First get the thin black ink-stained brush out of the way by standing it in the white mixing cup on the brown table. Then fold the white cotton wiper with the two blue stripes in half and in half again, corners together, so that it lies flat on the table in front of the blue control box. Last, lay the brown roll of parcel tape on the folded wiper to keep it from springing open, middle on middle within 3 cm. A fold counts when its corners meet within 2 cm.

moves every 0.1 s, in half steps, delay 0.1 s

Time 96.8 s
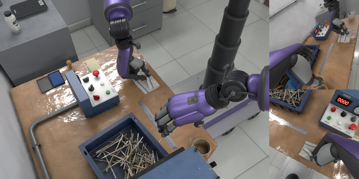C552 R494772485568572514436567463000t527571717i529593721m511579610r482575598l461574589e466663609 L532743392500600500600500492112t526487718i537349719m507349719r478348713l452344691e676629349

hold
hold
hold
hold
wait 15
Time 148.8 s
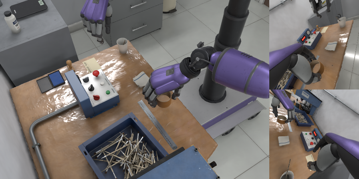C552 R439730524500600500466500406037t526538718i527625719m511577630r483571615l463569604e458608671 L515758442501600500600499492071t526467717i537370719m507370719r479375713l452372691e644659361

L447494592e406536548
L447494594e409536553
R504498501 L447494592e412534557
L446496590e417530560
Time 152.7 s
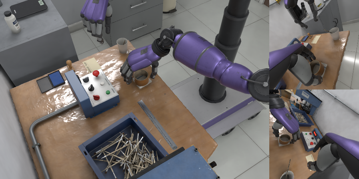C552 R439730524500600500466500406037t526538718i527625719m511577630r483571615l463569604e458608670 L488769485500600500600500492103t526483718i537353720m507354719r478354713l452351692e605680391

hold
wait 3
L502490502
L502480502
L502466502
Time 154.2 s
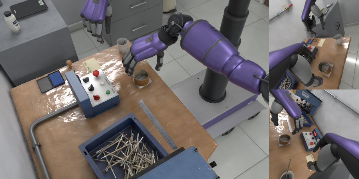C552 R439729524500600500467500406037t526538718i527625719m511577630r483571615l463569604e458608670 L494743477498600500600502492108t526485718i537351720m507351719r478350713l452347691e609669380

L515472484
L511488493
hold
L502500502
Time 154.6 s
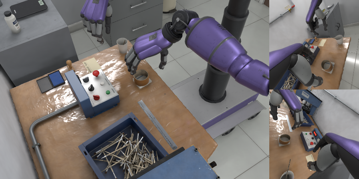C552 R439730524500600500466500406037t526538718i527625719m511577630r483571615l463569604e458608670 L498737473499600501600501492108t526485718i537351720m507351719r478350713l452347691e612665375

hold
hold
hold
hold
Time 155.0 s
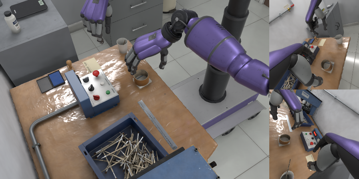C552 R439730524500600500466500406037t526538718i527625719m511577630r483571615l463569604e458608670 L498737473500600500600500492108t526485718i537351720m507351719r478350713l452347691e611664375

hold
hold
hold
hold
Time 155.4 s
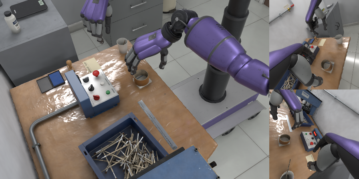C552 R439730524500600500466500406037t526538718i527625719m511577630r483571615l463569604e458608670 L498737473500600500600500492108t526486718i537351720m507351719r478350713l452347691e611664375

hold
hold
hold
hold
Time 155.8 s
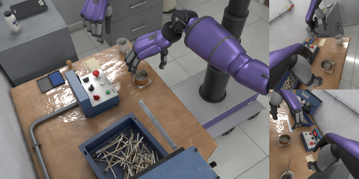C552 R439729524500600500466500406037t526538718i527625719m511577630r483571615l463569604e458608670 L498737473500600500600500492108t526486718i537351720m507351719r478350713l452347691e611664375

done
